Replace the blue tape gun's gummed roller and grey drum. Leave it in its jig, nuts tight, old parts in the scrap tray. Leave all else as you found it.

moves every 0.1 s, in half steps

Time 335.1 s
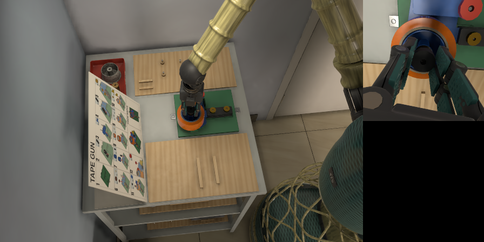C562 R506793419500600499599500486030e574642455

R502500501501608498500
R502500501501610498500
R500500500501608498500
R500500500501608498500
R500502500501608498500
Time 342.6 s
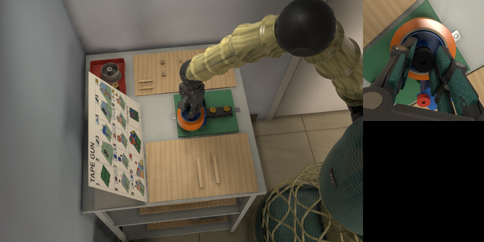C562 R506793418499600499437500578030e560636374

R504504501501516498500
R502502501
hold
hold
hold
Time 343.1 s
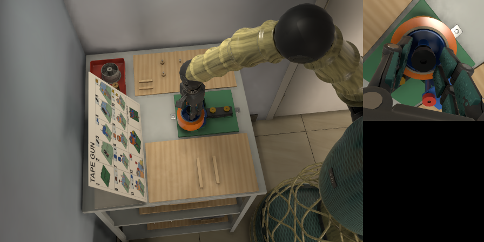C562 R506793419499600500443500582044e559638372

hold
R500500500501454498500
R501500498503408499500
R502498501500394500500e517472588
R502498501500392500500
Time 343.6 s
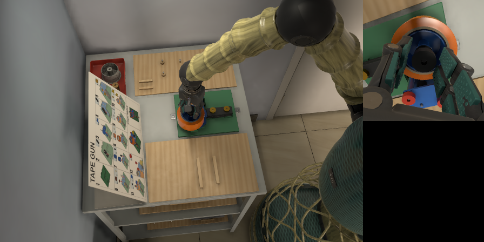C562 R506793419500600501413500549044e561634384

R500498500500394500500
R499498497500394500500
R499500497500392500500
R500500500500392500500
R500498500500394500500
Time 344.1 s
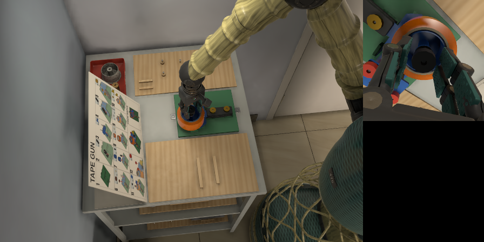C562 R506793419500600500418500442044e565631405

R500498500500394500500
R500500500500394500500
R500500500500394500500e512508582
R500500500500392500500
R502498501502394501500
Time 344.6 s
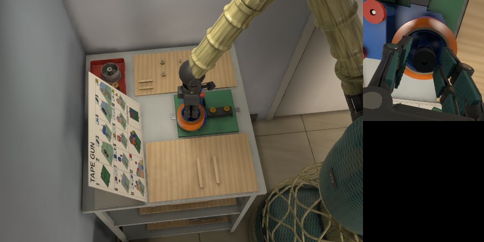C562 R506793419500600500497500400044e568632427

R501498498502394501500
R501498496500392500500
R500500500500392500500e516532596
R501502503500394500500
R500500500500394500500
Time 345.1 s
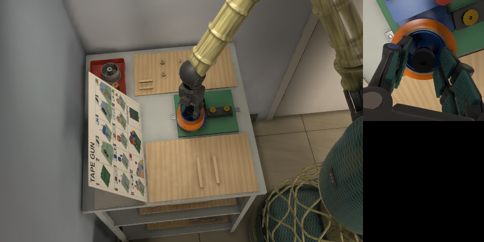C562 R506793419500600500589500455044e573639450

R501498498500400500500
R501500498500430500500
R501500498500464500500
R501500498500484500500
hold
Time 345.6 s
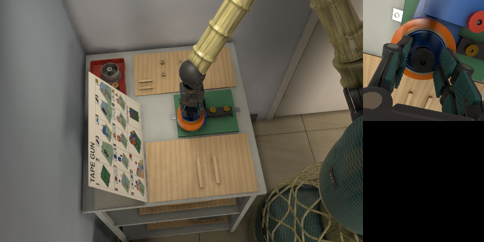C562 R506793419500600500600500509044e575646462

hold
R500498500500502500478
hold
hold
hold
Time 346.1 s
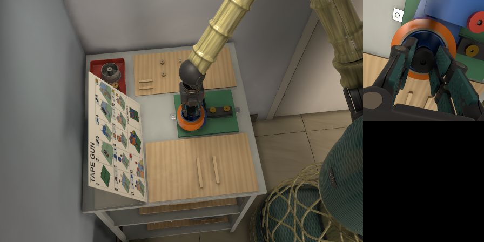C562 R506793419500600500600500509031e575646462

R503500499500508500500
R503500499500546500500e494482468
R503500499500586500500
R501500498500604500500
R501500498501608498500
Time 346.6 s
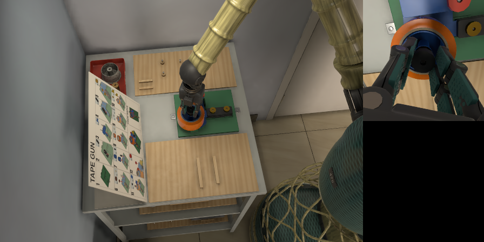C562 R506793419500600499590500456031e573640451

R501500498501608498500
R500502500501608498500e485472413
R500502500501606498500
R500502500501606498500
R500502500500608500500
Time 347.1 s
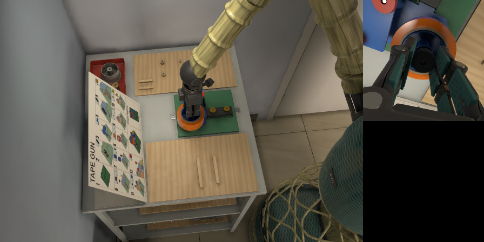C562 R506793419500600500510500400031e569632427

R500502500500608500500
R499502502500608500500
R499502502498608499500e486498430
R499502502498608499500
R499502502500608500500e486502430
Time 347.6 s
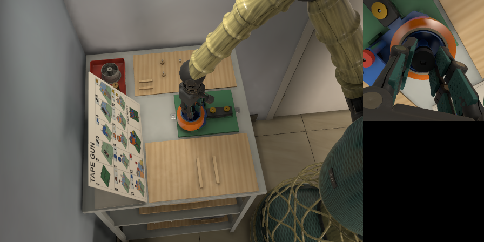C562 R506793418500600500420500440030e565631406

R501502503500608500500
R503502503500608500500
R503502503501608498500
R503504503501606498500
R503504503503608499500
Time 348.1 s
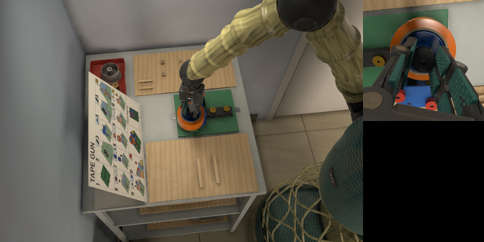C562 R506793418499600499408500538030e562633387

R503504503501600498500
R503504503501572498500
R505504504501538498513
R503504503501514498500
R502502501
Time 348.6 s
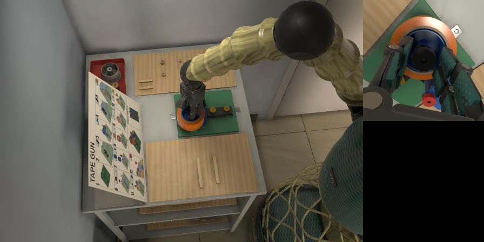C562 R506794419499600500443500582044e559637374

hold
R501498498501492498500
R501500498501454498500
R500500500500414500500
R499498502500396500500
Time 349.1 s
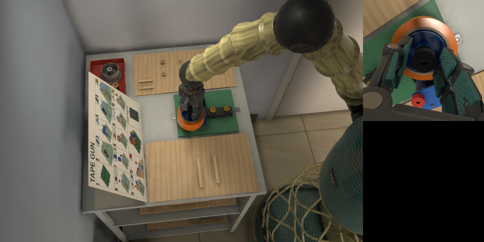C562 R506794419500600500418500558044e560635380

R502498501500394500500
R501500498502392501500
R501500498502392501500
R500498500500394500500e514492585
R500498500500394500500
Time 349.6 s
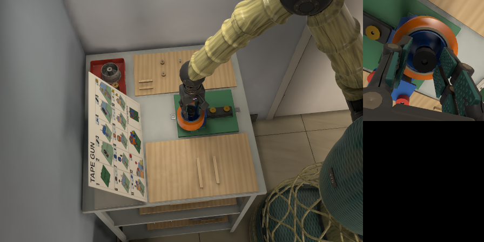C562 R506793419500600500408500461044e564631401

R500498500500392500500
R501500498500394500500
R501500498500396500500
R500500500500394500500
R500498500502392501500
